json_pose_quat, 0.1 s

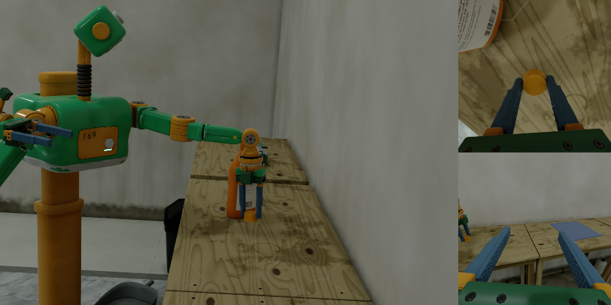R 328 -242 1150, 88 47 -7, 47 -88 -5, 80. L 475 305 892, 7 3 -100, 93 36 8, 39. Camera 1542 -920 1446, -67 70 -22, 71 70 6
{"right": {"position": [0.328, -0.242, 1.150], "rotation": [0.182, -0.714, -0.160, -0.657], "gripper": 0.080}, "left": {"position": [0.475, 0.305, 0.892], "rotation": [0.019, 0.565, 0.824, 0.034], "gripper": 0.039}}

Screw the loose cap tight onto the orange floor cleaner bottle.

{"right": {"position": [0.362, -0.229, 1.133], "rotation": [0.214, -0.707, -0.200, -0.644]}, "left": {"position": [0.475, 0.305, 0.944], "rotation": [0.021, 0.456, 0.889, 0.034], "gripper": 0.029}}
